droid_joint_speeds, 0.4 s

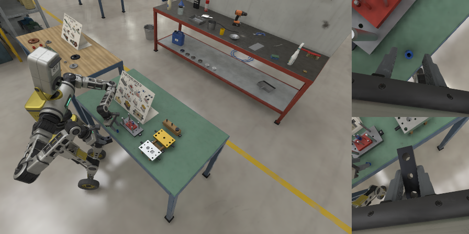R joints 127 81 -96 123 -78 84 20, 393 -291 1161, 45 21 -86, 42 -91 0, 26. L joints 66 17 -83 114 -131 94 76, 383 -15 913, 33 -9 -94, -27 -96 0, 48. Torso joints 435. Base. Camera 736 -887 2108, 8 63 -77, 100 -5 7

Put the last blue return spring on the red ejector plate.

[0.00, 0.00, 0.00, 0.00, 0.00, 0.00, 0.00, 0.88, -0.06, 0.00, -0.07, -0.03, -0.09, -0.06, 0.00, 0.57, 0.000, 0.000, 0.000, 0.000]
